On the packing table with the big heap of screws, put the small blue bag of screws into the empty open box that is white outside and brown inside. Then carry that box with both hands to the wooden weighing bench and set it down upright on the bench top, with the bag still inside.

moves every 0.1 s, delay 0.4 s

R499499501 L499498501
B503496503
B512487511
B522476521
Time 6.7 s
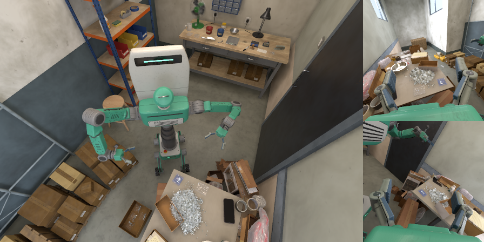C556 R406790371600507501503469405116e360708402 L553758376438507422422494562116e623793484

B530466529
B534462532
B534463531
B529470527
B519481519
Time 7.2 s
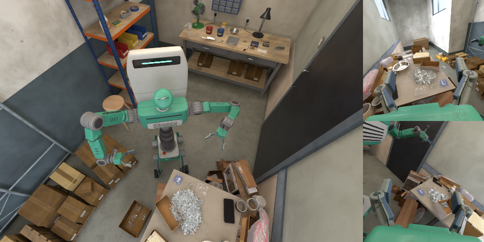C556 R406790362600508505507469405116e357708393 L553759373441506419419493558116e618793484

B508493508
hold
hold
hold
hold
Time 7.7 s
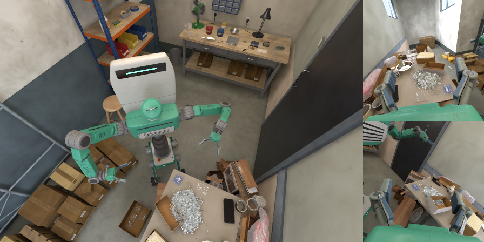C556 R398791339599506515516469406116e350708365 L543758364449508414414494550116e600793482

hold
hold
hold
hold
hold
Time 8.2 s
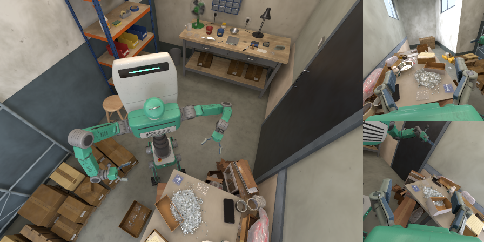C556 R402790340599507515516469406116e351708365 L547759366449507414414493550116e600794482

R503500496502503502460 L495505496502500498475
R506501489503506504460 L490513491504501497500e505477495
R510501484505509506460 L487520486506501495500e507469491
R512502481506512508500 L484524484508501494500
R513503479506513509460 L482526484509501494500
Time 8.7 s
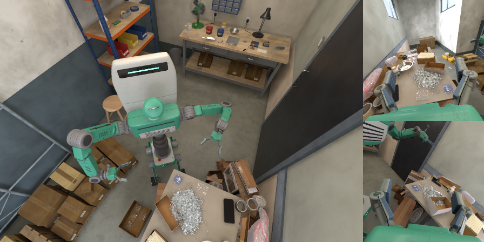C556 R401791340599507514516470406116e350708364 L545759365449507414414494550116e600793482

R513502479506513509460 L482527485509501494500
R513502479507513508474e526491506 L481527486509501493500
R513502479507514508500e528492506 L481526488509501493500
R513503479506514509500e528492507 L480526489509501494500
R512502479506513509500e529493508 L480526489509501494500
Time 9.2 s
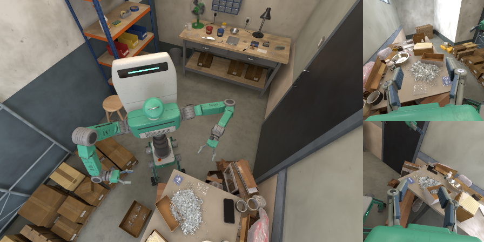C556 R407792330598520496500481402063e359705366 L538772357449524417414495552091e603778476

R512502479507513509500e530495508 L479526490508501493500
R512502479506513509500e531496509 L478526492508501493500
R512502479506513508500e531497509 L478526493509501494500
R512502480507513508500e532499509 L478526494509501494500
R513502479506513509500 L477526495509502493500
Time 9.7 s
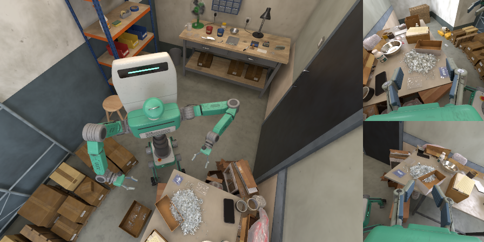C556 R415794317590538477478492403042e373700370 L527787350451544424415497553091e604760460

R513502479506513509500 L477527497509502493500
R512503480506513509500 L476526498508501494500
R512503480507513509500e523503506 L476526498508501494500
R512503480507513508500e514503503 L475526500509501493500
R512502480506513508500e510504501 L474526501509501493500
